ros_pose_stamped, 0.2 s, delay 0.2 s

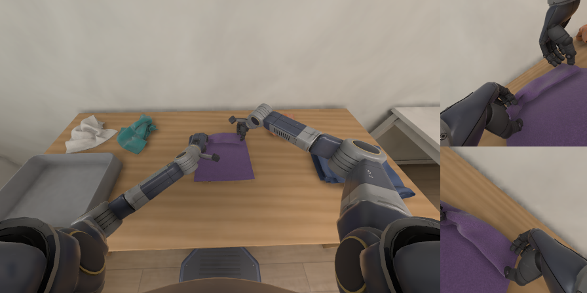R 633 -109 852, -9 8 -99, 99 14 -8, 34, tips 15 22 124, 21 71 125, 4 71 125, -13 72 122, -28 74 109. L 579 75 842, 43 -12 -89, -90 6 -44, 30, tips 15 -25 124, 21 -70 126, 4 -69 125, -13 -69 122, -28 -71 109. Base. Head 0 52. Camera 110 0 1427, 62 0 -79, 0 -100 0
right_pose: {position: {x: 0.6334, y: -0.1090, z: 0.8516}, orientation: {x: -0.655, y: -0.753, z: 0.001, w: 0.060}}
right_gripper: {position: 0.0339}
right_thumb: {thumb_x: 0.0148, thumb_y: 0.0224, thumb_z: 0.1244}
right_index: {index_x: 0.0211, index_y: 0.0712, index_z: 0.1252}
right_middle: {middle_x: 0.0042, middle_y: 0.0715, middle_z: 0.1252}
right_ring: {ring_x: -0.0129, ring_y: 0.0721, ring_z: 0.1217}
right_little: {little_x: -0.0275, little_y: 0.0742, little_z: 0.1089}
left_pose: {position: {x: 0.5788, y: 0.0746, z: 0.8417}, orientation: {x: -0.657, y: 0.718, z: -0.195, w: 0.121}}
left_gripper: {position: 0.0301}
left_thumb: {thumb_x: 0.0150, thumb_y: -0.0246, thumb_z: 0.1242}
left_index: {index_x: 0.0211, index_y: -0.0701, index_z: 0.1258}
left_middle: {middle_x: 0.0038, middle_y: -0.0693, middle_z: 0.1251}
left_ring: {ring_x: -0.0126, ring_y: -0.0694, ring_z: 0.1216}
left_little: {little_x: -0.0280, little_y: -0.0713, little_z: 0.1090}
base: {forward: 0.0000, left: 0.0000, turn_left: 0.000}
head: {pan: -0.002, tilt: 0.902}

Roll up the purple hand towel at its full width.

right_pose: {position: {x: 0.6341, y: -0.1090, z: 0.8489}, orientation: {x: -0.655, y: -0.753, z: 0.007, w: 0.067}}
right_gripper: {position: 0.0338}
right_thumb: {thumb_x: 0.0148, thumb_y: 0.0222, thumb_z: 0.1245}
right_index: {index_x: 0.0212, index_y: 0.0711, index_z: 0.1252}
right_middle: {middle_x: 0.0042, middle_y: 0.0718, middle_z: 0.1252}
right_ring: {ring_x: -0.0129, ring_y: 0.0722, ring_z: 0.1217}
right_little: {little_x: -0.0273, little_y: 0.0746, little_z: 0.1087}
left_pose: {position: {x: 0.5730, y: 0.0730, z: 0.8343}, orientation: {x: -0.656, y: 0.717, z: -0.203, w: 0.123}}
left_gripper: {position: 0.0294}
left_thumb: {thumb_x: 0.0149, thumb_y: -0.0247, thumb_z: 0.1242}
left_index: {index_x: 0.0205, index_y: -0.0675, index_z: 0.1251}
left_middle: {middle_x: 0.0042, middle_y: -0.0698, middle_z: 0.1251}
left_ring: {ring_x: -0.0127, ring_y: -0.0693, ring_z: 0.1216}
left_little: {little_x: -0.0280, little_y: -0.0714, little_z: 0.1089}
head: {pan: 0.000, tilt: 0.902}
